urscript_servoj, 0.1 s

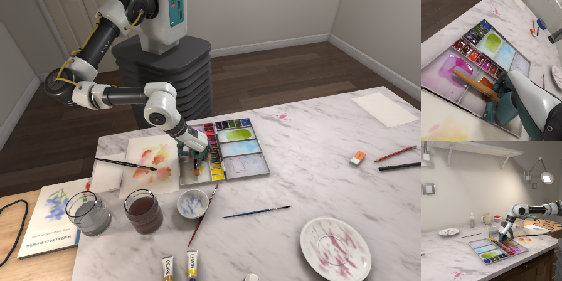R joints -3 64 120 67 -68 -14, 399 -370 3, -14 -12 -98, 76 62 -19, 16, tips 18 25 107, 17 69 108, 7 43 73, -10 41 65, -21 40 59. Torso joints 236. Camera 747 -755 577, -41 58 -70, 84 54 -5
servoj([-0.0603, 1.1116, 2.0970, 1.1738, -1.1788, -0.2391])
rq_move(213)
set_thumb([0.018, 0.025, 0.107])
set_index([0.017, 0.069, 0.108])
set_middle([0.007, 0.043, 0.073])
set_ring([-0.010, 0.041, 0.065])
set_little([-0.021, 0.040, 0.059])
set_torso([0.236])

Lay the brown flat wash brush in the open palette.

servoj([-0.0385, 1.1144, 2.1024, 1.1788, -1.2139, -0.2245])
rq_move(211)
set_index([0.017, 0.070, 0.108])
set_middle([0.005, 0.044, 0.075])
set_ring([-0.010, 0.040, 0.066])
